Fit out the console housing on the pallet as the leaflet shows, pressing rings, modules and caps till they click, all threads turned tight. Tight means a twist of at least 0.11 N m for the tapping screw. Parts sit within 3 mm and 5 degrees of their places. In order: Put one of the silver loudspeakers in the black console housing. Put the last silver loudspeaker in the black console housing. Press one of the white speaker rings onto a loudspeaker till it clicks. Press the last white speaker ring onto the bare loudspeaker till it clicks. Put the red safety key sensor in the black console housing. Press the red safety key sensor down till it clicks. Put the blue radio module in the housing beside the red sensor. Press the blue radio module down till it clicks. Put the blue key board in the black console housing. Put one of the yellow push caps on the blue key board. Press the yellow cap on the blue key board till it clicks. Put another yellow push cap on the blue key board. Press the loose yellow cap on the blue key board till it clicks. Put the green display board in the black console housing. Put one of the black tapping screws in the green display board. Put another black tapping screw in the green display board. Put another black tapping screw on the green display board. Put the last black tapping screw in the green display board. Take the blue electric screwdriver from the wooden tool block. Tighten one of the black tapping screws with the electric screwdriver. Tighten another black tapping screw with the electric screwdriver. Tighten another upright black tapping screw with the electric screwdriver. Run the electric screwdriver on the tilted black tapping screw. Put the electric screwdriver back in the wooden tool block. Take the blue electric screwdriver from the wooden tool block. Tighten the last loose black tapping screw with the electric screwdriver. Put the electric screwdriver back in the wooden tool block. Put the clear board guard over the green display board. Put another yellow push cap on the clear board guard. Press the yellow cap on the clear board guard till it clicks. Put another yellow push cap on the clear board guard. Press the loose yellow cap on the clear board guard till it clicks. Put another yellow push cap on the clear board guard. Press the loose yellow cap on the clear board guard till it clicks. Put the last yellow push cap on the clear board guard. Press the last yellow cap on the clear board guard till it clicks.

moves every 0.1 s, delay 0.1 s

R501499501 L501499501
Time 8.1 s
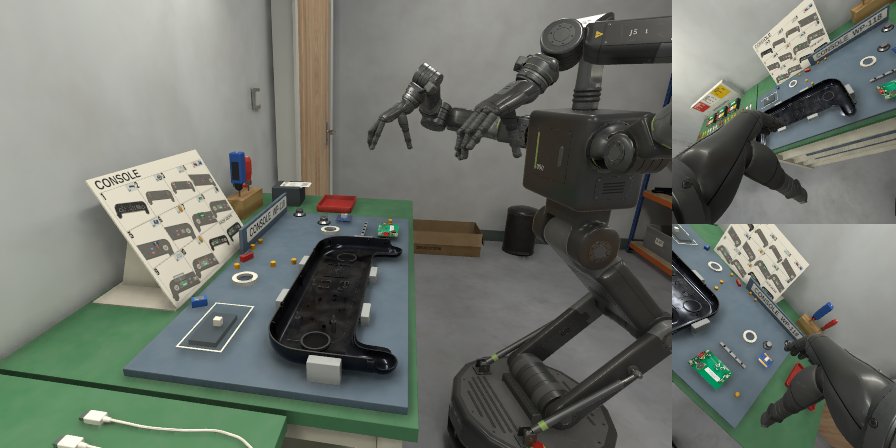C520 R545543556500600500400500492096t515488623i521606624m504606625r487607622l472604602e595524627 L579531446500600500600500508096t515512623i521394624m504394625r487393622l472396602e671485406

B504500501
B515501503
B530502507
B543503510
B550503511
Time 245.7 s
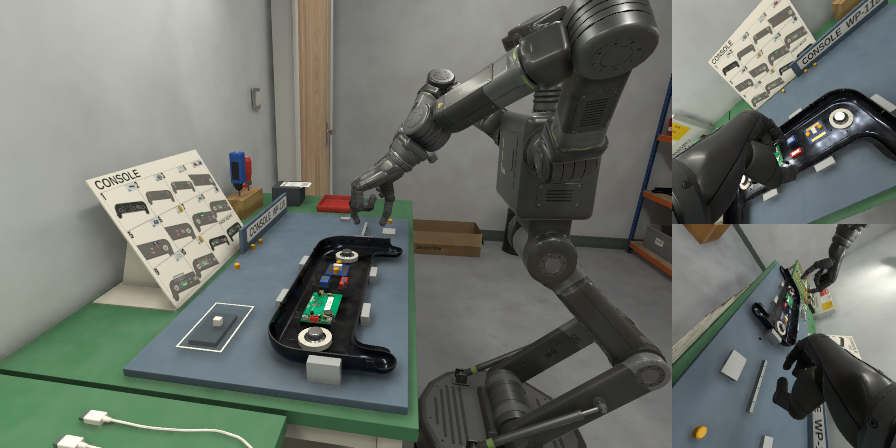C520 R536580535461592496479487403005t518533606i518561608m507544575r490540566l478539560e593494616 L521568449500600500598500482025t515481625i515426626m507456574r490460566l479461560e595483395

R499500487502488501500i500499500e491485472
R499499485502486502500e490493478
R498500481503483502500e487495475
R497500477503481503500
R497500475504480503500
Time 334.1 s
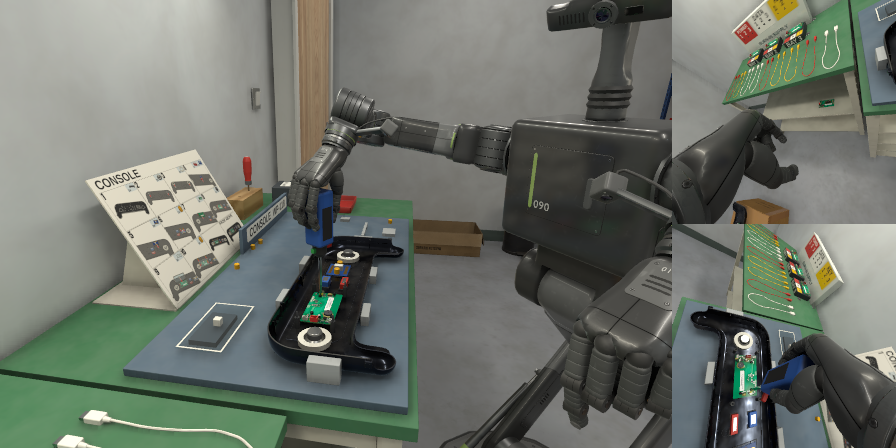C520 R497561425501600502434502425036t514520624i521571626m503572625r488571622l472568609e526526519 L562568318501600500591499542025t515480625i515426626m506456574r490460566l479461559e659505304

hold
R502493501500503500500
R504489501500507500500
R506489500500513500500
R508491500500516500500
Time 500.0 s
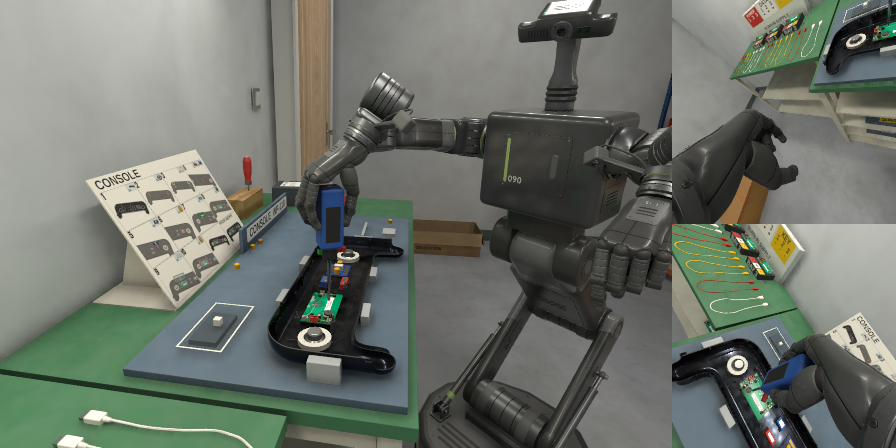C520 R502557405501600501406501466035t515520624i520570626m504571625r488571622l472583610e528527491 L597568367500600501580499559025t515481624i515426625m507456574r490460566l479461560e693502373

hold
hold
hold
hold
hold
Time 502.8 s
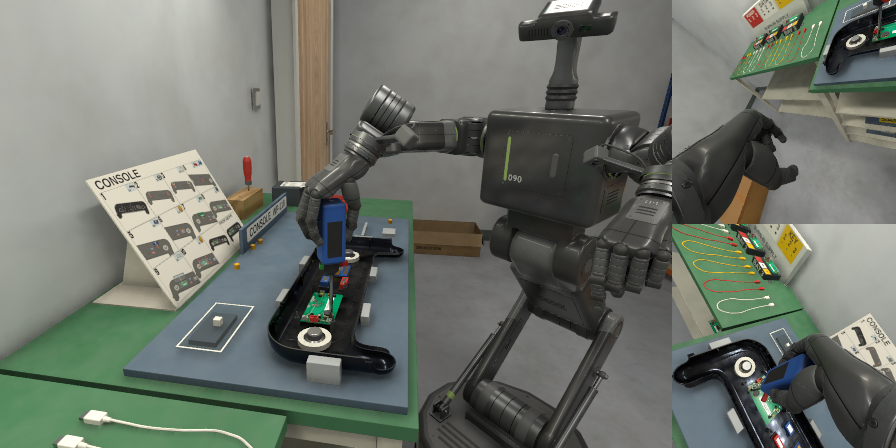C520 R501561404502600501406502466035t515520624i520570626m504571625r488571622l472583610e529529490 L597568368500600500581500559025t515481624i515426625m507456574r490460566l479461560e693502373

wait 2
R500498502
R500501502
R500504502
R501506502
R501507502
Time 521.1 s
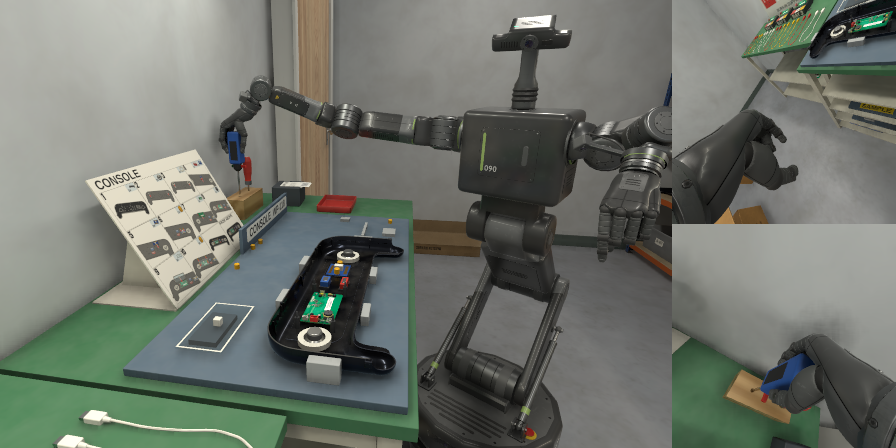C520 R416551584502600498402503520036t516519625i522570625m504570625r488570621l472583610e512528595 L622568408500600500567500574025t515481624i515426625m507456574r490460566l479461560e716503433

R502502499
R502501499
R501500500
hold
hold
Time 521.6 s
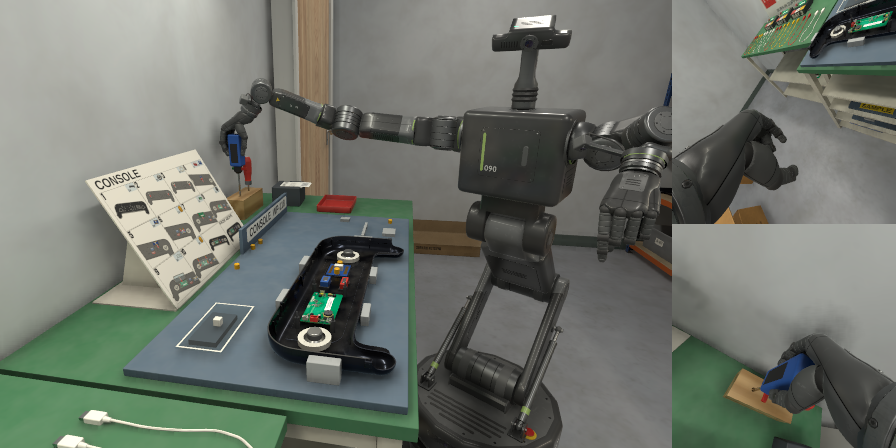C520 R417553584502600498402503520036t516519625i522570625m504570625r488570621l472583610e512529596 L622568408500600500567500574025t515481624i515426625m507456574r490460566l479461560e716503433

hold
hold
R502507500
R502518500
R502526500
R501525500
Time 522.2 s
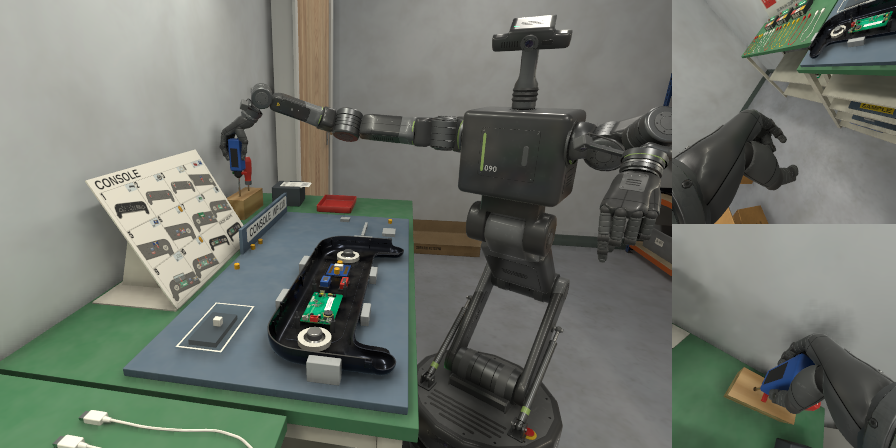C520 R417558584502600498402502520036t516519625i522570625m504570625r488570621l472583610e513531598 L622568408500600500567500574025t515481624i515426625m507456574r490460566l479461560e716503433

R501519500
R502511500
R502505499
R502502500
R501501500
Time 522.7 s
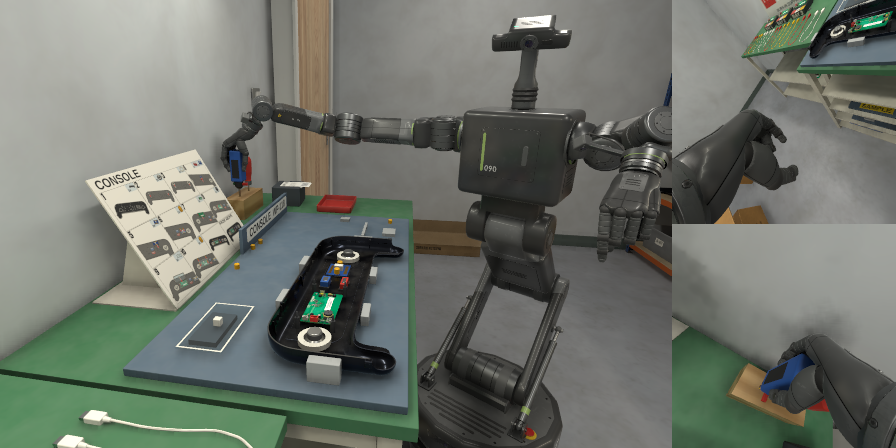C520 R417566584502600498402502520036t516519625i522570625m504570625r488570621l472583610e514534601 L622568408500600500567500574025t515481624i515426625m507456574r490460566l479461560e716503433

R501501500
hold
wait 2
R502498499t499532490i498484496m501491498r501493497
Rt499511498i499494499m500497499r500498499
Rt500499500i501500500m500501500r500501500
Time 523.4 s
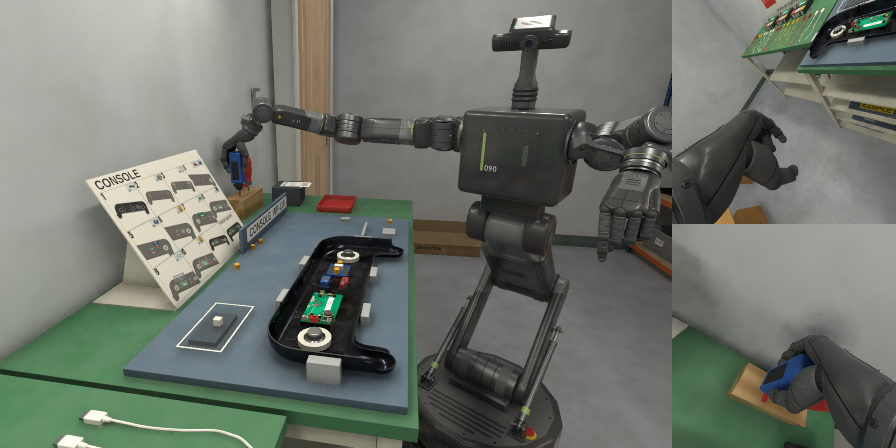C520 R417568584502600498402502520036t516519625i520570626m504570625r488570620l472583610e514535601 L622568408500600500567500574025t515481624i515426625m507456574r490460566l479461560e716503433

Rt500499500i501501500m500501500r500501500l500502500
Rt500499500i501502500m500502500r500502500l500503500
Rt500499500i500502500m500502500r500502500l500503500
R501498500t500496500i500505500m500505500r500505500l500505499
Rt500493499i500510500m500510500r500511501l500509497
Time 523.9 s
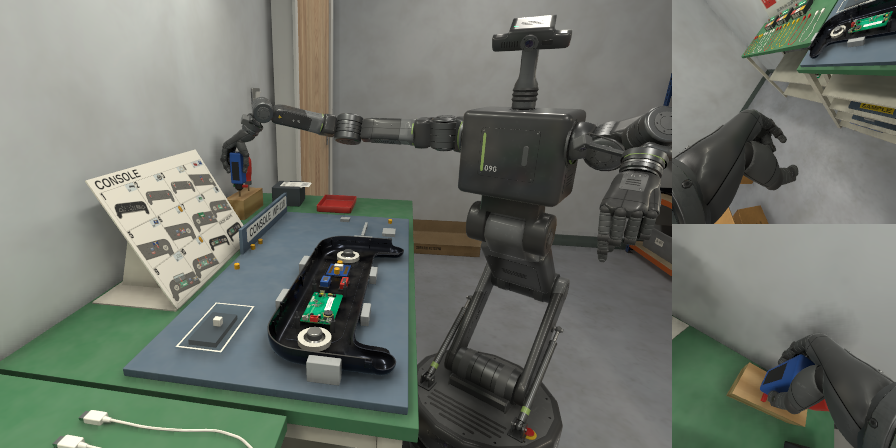C520 R417567584502600498402502520042t516516625i522573626m504573625r488573621l472586610e514535601 L622568408500600500567500574025t515481624i515426625m507456574r490460566l479461560e716503433

Rt499493500i500511500m500511500r500512501l500510497
Rt499496500m500507500r500507501l500506498
Rl500501500
Rl501498501
R501497499t500501500i499500500l501497501
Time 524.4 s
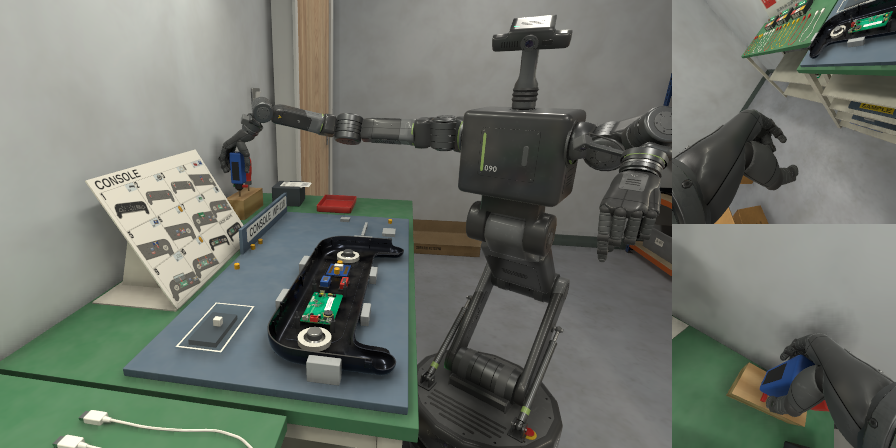C520 R417568584502600498402503520061t515508625i522584626m504584625r488585622l472596607e514535601 L622568408500600500567500574025t515481624i515426625m507456574r490460566l479461560e716503433

R501488499l500497501
R501478500l500497501
R501470500l500497501
R501467499l500496501
R501466498l500496501
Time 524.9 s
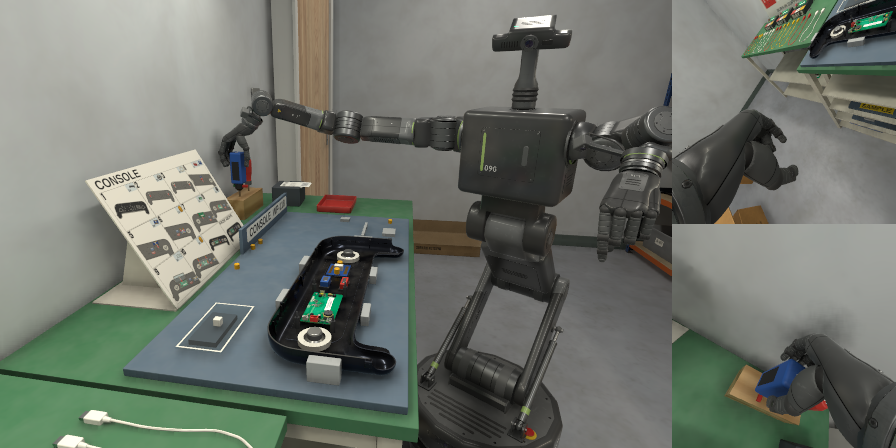C520 R417561585502600498402503520060t515509625i521585626m504584625r488584622l472591608e513532599 L622568408500600500567500574025t515481624i515426625m507456574r490460566l479461560e716503433

R503466498
R512467491500496500500
R523469482500493500500
R535479473500489501500
R543490467500487501500
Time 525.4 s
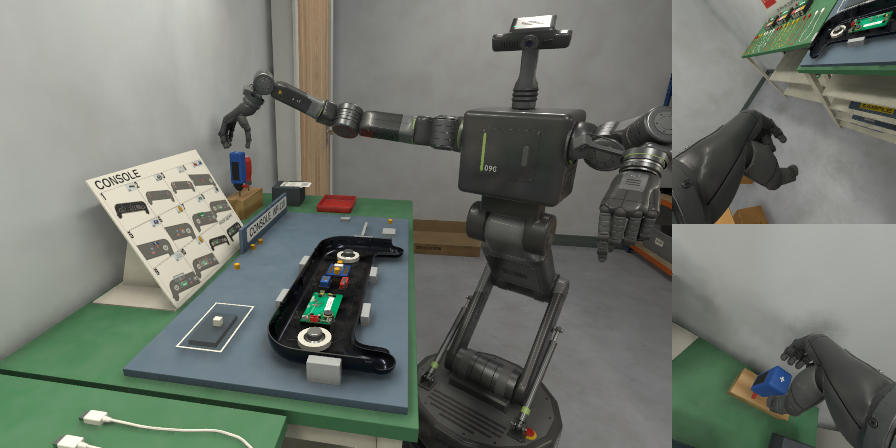C520 R422544579502600498401502513060t515509625i521585626m504584625r488584622l472587609e514528601 L622568408500600500567499574025t515481624i515426625m507456574r490460566l479461560e716503433

R547498465500485500500
R547500464500485499500
R547500463500485499500
R547500463500485500500
R547500463500485500500
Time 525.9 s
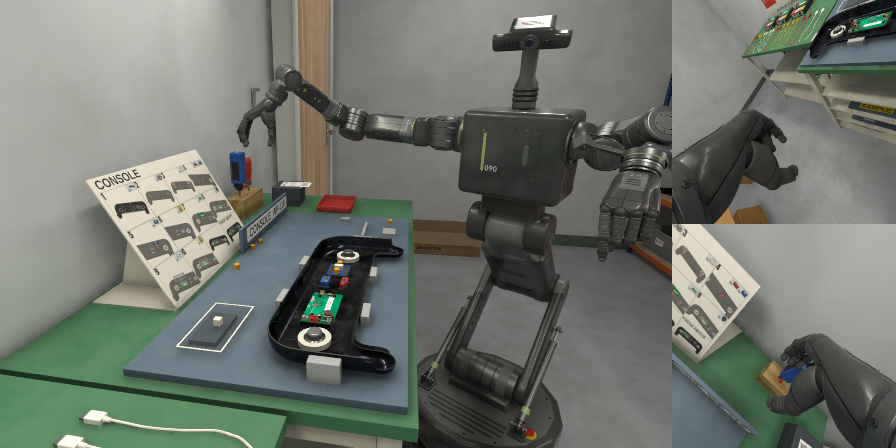C520 R442542564501600499400501491060t515509625i521584626m504584625r488584622l472587609e519531611 L622568408500600500567500574025t515481624i515426625m507456574r490460566l479461560e716503433

R548500463499485499500
R547500463500485499500
R547499463500484499500
R547499463500484500500
R547500463499485499500
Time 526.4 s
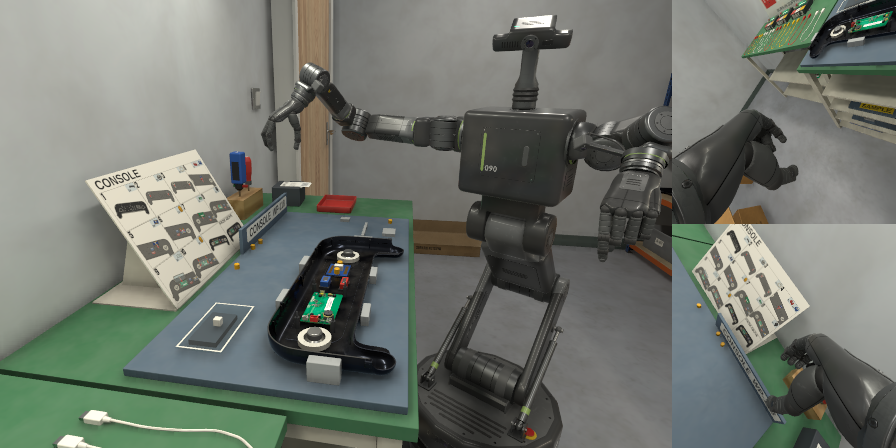C520 R468542545501600500407501463060t515509625i521584626m504584625r488584622l472587609e521532615 L622568408500600500567500574025t515481624i515426625m507456574r490460566l479461560e716503433

R547501463500485499500e495498493
R546501463500485500500e493497490
R545505464500485500500e493498489
R543512466500486500500e494501490
R540523469500487500500e495502491
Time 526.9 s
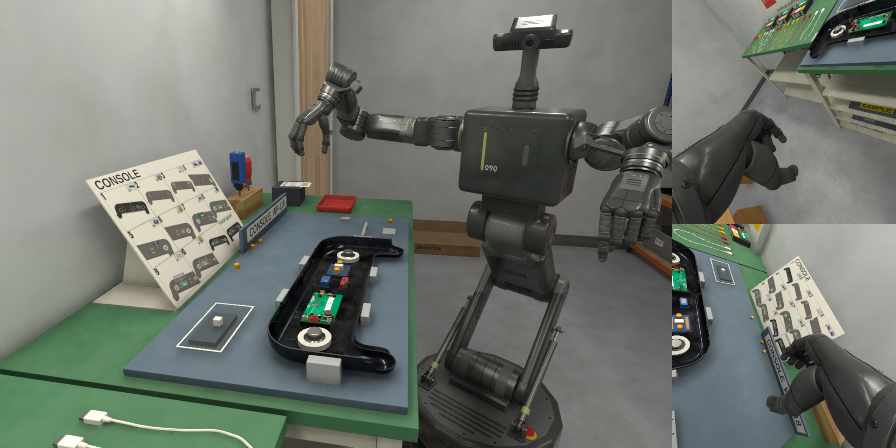C520 R491544526500600500419500441060t515509625i521584626m504584625r488584622l472587609e518531610 L622568408500600500567500574025t515481624i515426625m507456574r490460566l479461560e716503433

R535532472500489499500
R529541477500491499500
R523544482500493500500
R517538488500494500500
R511526492499496500500
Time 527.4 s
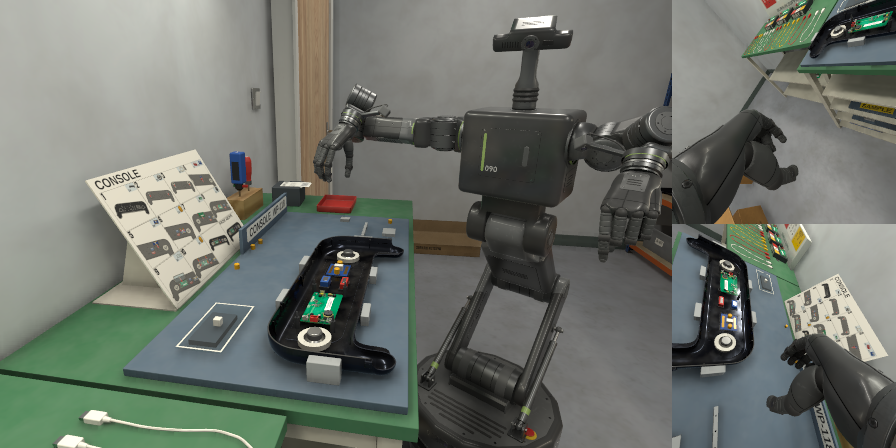C520 R506562514500600501430501428060t515509625i521584626m504584625r488584622l472587609e517535608 L622568408500600500567500574025t515481624i515426625m507456574r490460566l479461560e716504433

R506513496
hold
R500500500
hold
hold
hold
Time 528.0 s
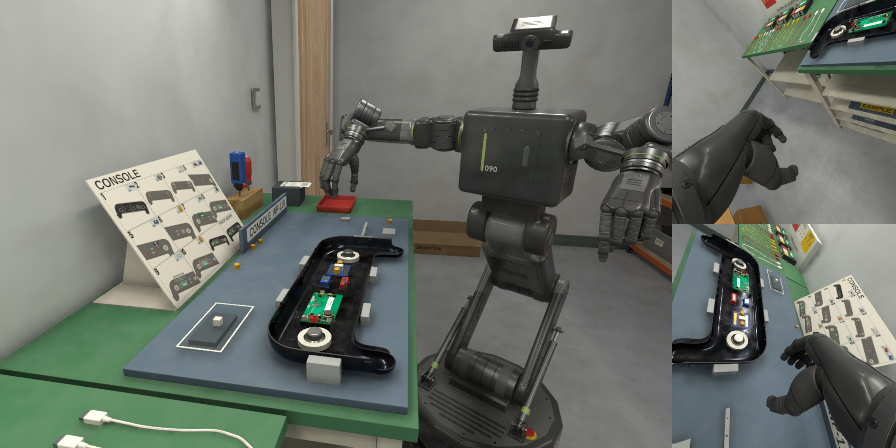C520 R508568513500600500432500427060t515509625i521584626m504584625r488584622l472587609e517535608 L622568408500600500567500574025t515481624i515426625m507456574r490460566l479461560e716504433

hold
R498500500
hold
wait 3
B500501496
B501503490
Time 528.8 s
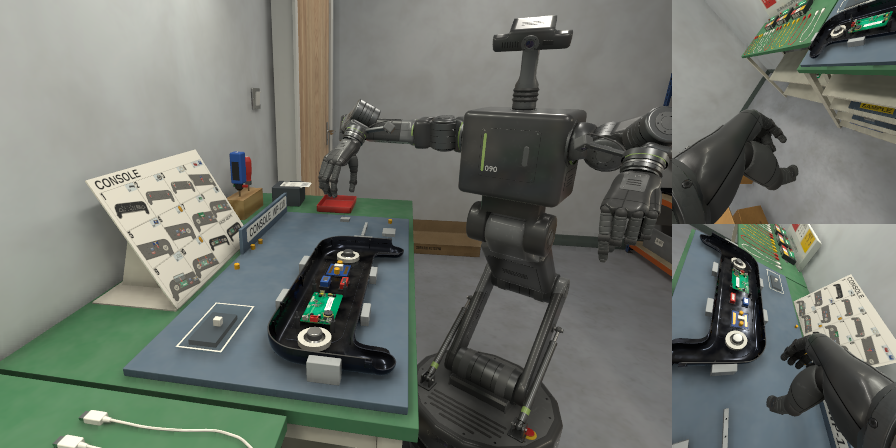C520 R508568513500600500432500427060t515509625i521584626m504584625r488584622l472587609e517536608 L622568408500600500567500574025t515481624i515426625m507456574r490460566l479461560e716504433

B502506482
B502510474
B503512465
B504514458
B504517452
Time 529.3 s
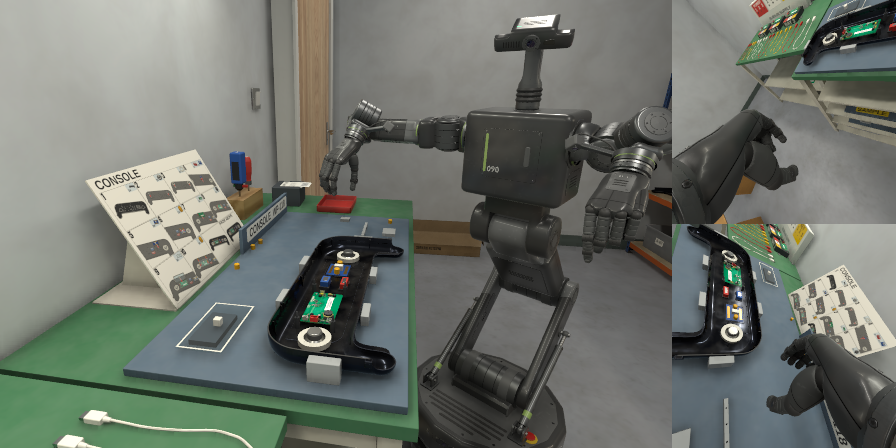C520 R508568520500600500427500432060t515509625i521584626m504584625r488584622l472587609e525536614 L614568406500600500573500569025t515481624i515426625m507456574r490460566l479461560e710504424

B505519445
B506521439
B506522435
B507524431
R500499500 B508525426
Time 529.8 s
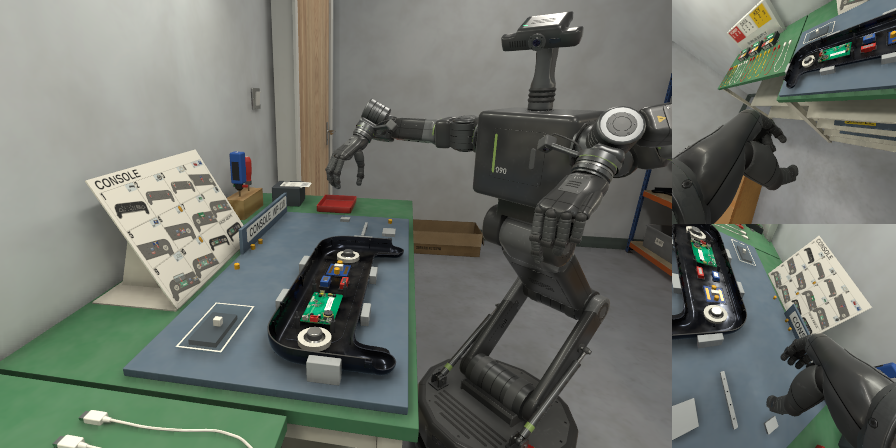C520 R513568538500600500414500449060t515509625i521584626m504584625r488584622l472587609e550535626 L592568404500600500586500552025t515481624i515426625m507456574r490460566l479461560e689503401

B508526422
B508527419
B508528417
B508528418
B508528418
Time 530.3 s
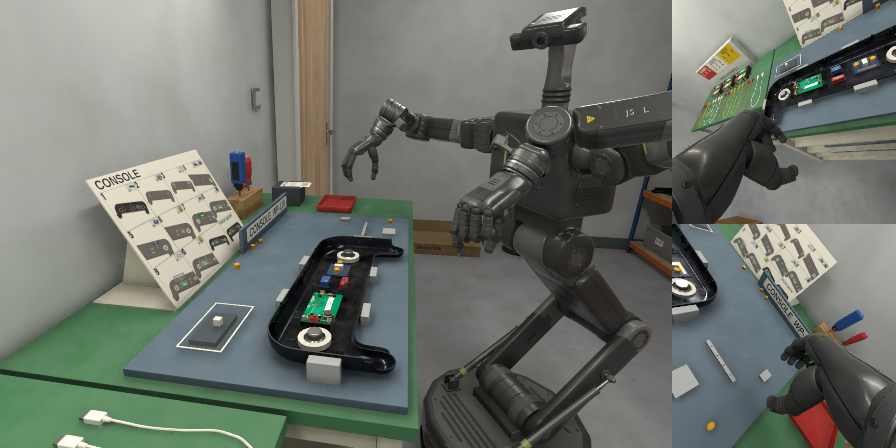C520 R525568561500600500403500477060t515509625i521584626m504584625r488584622l472587609e586535634 L561568410500600500597500524025t515481624i515426625m507456574r490460566l479461560e653503378

B509528418
B509528419
B508527421
B507526423
B507525426
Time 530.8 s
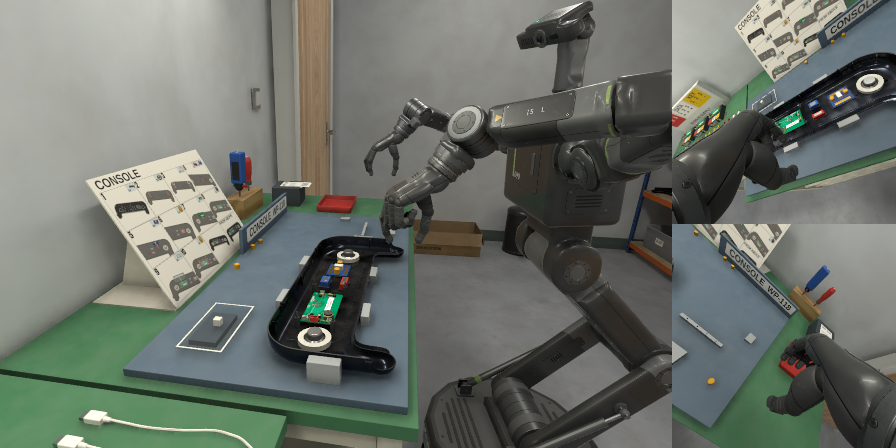C520 R544568579500600500400500507060t515509625i521584626m504584625r488584622l472587609e625535631 L533568424501600500600499494025t515481624i515426625m507456574r490460566l479461560e611503366

B507523432
B506521438
B505519443
B505517449
B504516455
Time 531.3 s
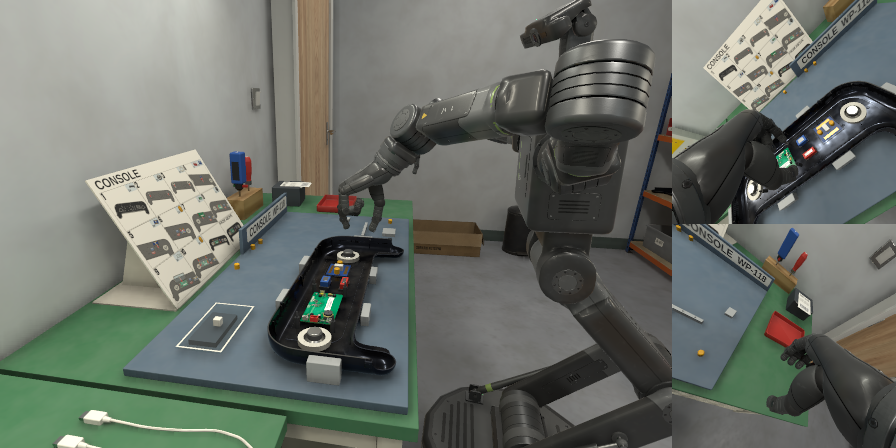C520 R565568590500600500406500534060t515509625i521584626m504584625r488584622l472587609e659535617 L512568444501600500594499467025t515481624i515426625m507456574r490460566l479461560e569503367

B504514462
B503510470
B502507477
B501505485
hold
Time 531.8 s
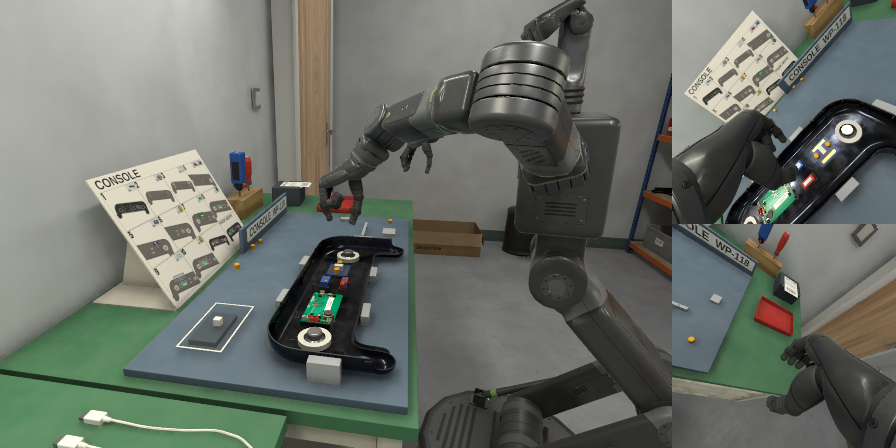C520 R574568593500600500411500545060t515509625i521584626m504584625r488584622l472587609e669535610 L505568453501600500590499456025t515481624i515426625m507456574r490460566l479461560e556503371

hold
hold
hold
hold
hold
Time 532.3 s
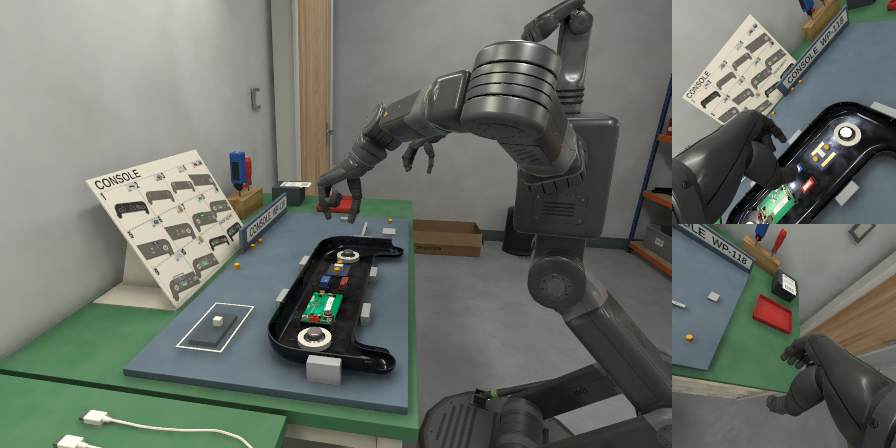C520 R575568593500600500411500546060t515509625i521584626m504584625r488584622l472587609e670535609 L505568455500600500590500455025t515481624i515426625m507456574r490460566l479461560e554503371

L490502495500499500500t501496500i500504500
L479506489500498500500t501495500
L469510477500496500500i500504500
L464512466500495500500t500496500i500504500
L461513459500494500500t499500500i500501500
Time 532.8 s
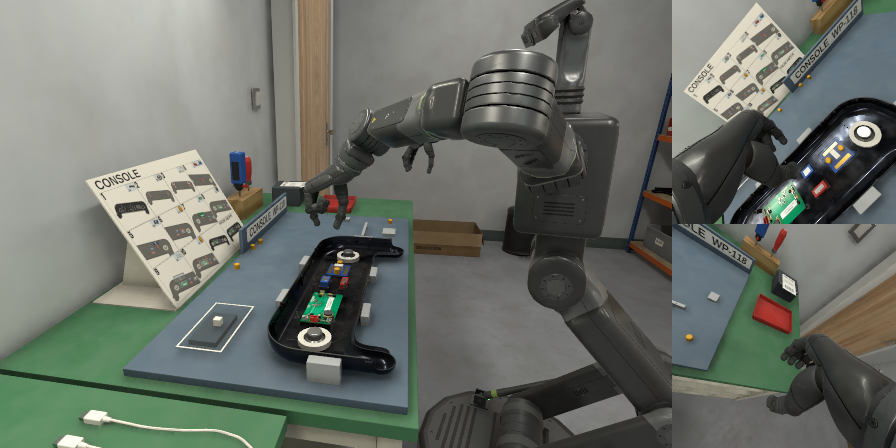C520 R575568593500600500411500546060t515509625i521584626m504584625r488584622l472587609e670535609 L496571449501600500591499459018t515476624i515430625m507456574r490460566l479461560e554506370

L460514456500493501500m500500499r500500499l500500499
L460514457500493501500t500501500m499500500r499500500l501500500
L460514457500493501500t500499500i500501500m500500499r500500499
L460513458500494500500l500500499
L460513458499494500500m500500499
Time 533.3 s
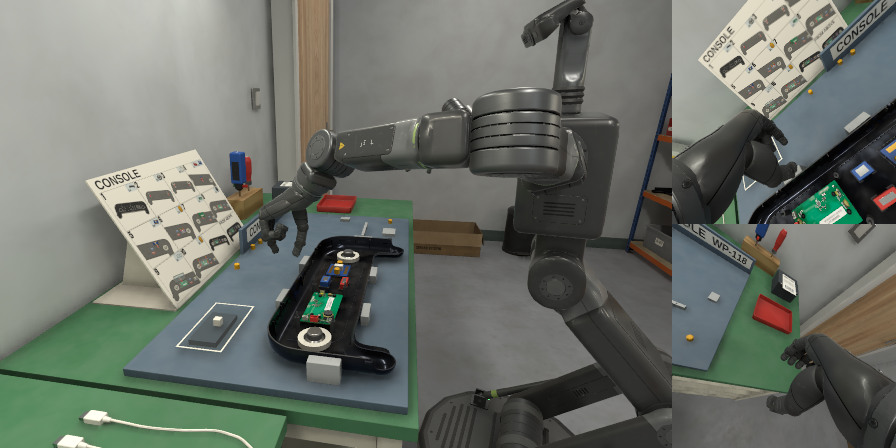C520 R575568593500600500411500546060t515509625i521584626m504584625r488584622l472587609e670535609 L476578427500600501595500469017t515476624i515431625m506456574r490460566l479461559e555515365

L460513458499494501500t500499500i499501500m500500501r500500501l500500501
L460513459500493501500i500501500m500500501r500500501l500500501
L460514459500493501500m500501500r500499500l501500500
L463514462500494501500i500501500m500500501r500499500l501500500
L474517473500496501500m500500499r500500499
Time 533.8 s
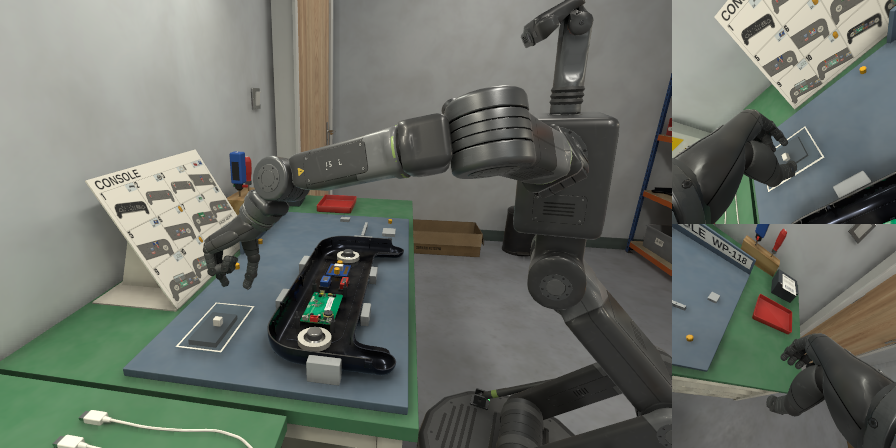C520 R575568593500600500411500546060t515509625i521584626m504584625r488584622l472587609e670535609 L456585406501600500598500480015t515475624i515432625m506457574r490460566l479461559e549515370

L486518486l500500499
L496513495t500499500m500500501r500500501l500500501
Li500501500m500500501r499500500l499500500
L501499501m499500500l500500499
Li499500500m499500500r500500501l501500500
